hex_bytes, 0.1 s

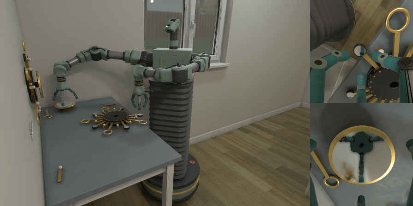R -662 490 1348, 0 100 -1, 97 0 -23, 142, tips 0 -91 141, 79 45 141, -79 45 141. L -100 481 1223, 0 100 0, 5 0 -100, 48, tips 0 32 146, 28 -16 146, -27 -16 146. Base. Camera 1404, 0 35 94, 100 -1 0

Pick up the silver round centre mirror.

8038038747EB81A803000800800800800800800800800800800800800800800800BF08007C07E67A68267DA84D8337DA800800800
